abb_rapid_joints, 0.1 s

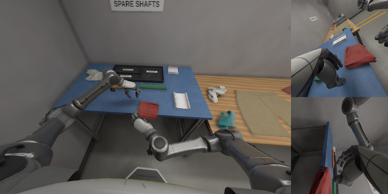R joints 37 29 -95 120 -47 -67 42, 446 69 70, 83 5 -56, 20 90 39, 34, tips 14 25 134, 25 76 135, 6 76 135, -11 76 132. L joints 36 40 -32 105 74 -72 -25, 623 144 80, 1 -7 -100, -29 95 -7, 34, tips 14 -26 134, 25 -76 135, 7 -76 136, -11 -76 131. Torso joints 833. Base. Head 5 48. Camera 134 8 630, 66 6 -75, 9 -100 0
T_ROB_R: MoveAbsJ [37.2,29.4,-94.8,119.6,-46.6,-66.7,41.8], vmax, fine, tool0;
T_ROB_R: g_MoveTo 34.2;
T_ROB_R: Set_thumb [14.4,25.4,133.9];
T_ROB_R: Set_index [24.9,76.0,135.1];
T_ROB_R: Set_middle [6.4,75.5,135.1];
T_ROB_R: Set_ring [-11.2,76.2,131.5];
T_ROB_L: MoveAbsJ [36.4,39.8,-31.5,105.0,73.8,-72.3,-25.2], vmax, fine, tool0;
T_ROB_L: g_MoveTo 33.9;
T_ROB_L: Set_thumb [14.4,-25.6,134.4];
T_ROB_L: Set_index [25.0,-75.5,135.4];
T_ROB_L: Set_middle [6.5,-75.9,135.7];
T_ROB_L: Set_ring [-11.2,-76.3,131.4];
Set_torso [833.3];
Set_base [0.0,0.0,0.0];
Set_head [5.0,48.0];

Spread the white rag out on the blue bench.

T_ROB_R: MoveAbsJ [35.0,31.1,-91.2,121.4,-46.1,-64.7,47.8], vmax, fine, tool0;
T_ROB_R: Set_thumb [14.1,25.3,133.9];
T_ROB_R: Set_middle [6.3,75.6,135.1];
T_ROB_R: Set_ring [-11.1,76.2,131.5];
T_ROB_L: MoveAbsJ [36.1,40.1,-31.3,106.9,71.0,-72.3,-20.2], vmax, fine, tool0;
T_ROB_L: g_MoveTo 34.0;
T_ROB_L: Set_thumb [14.3,-26.0,134.3];
T_ROB_L: Set_index [24.9,-75.6,135.4];
T_ROB_L: Set_middle [6.5,-76.0,135.7];
T_ROB_L: Set_ring [-11.1,-76.4,131.4];
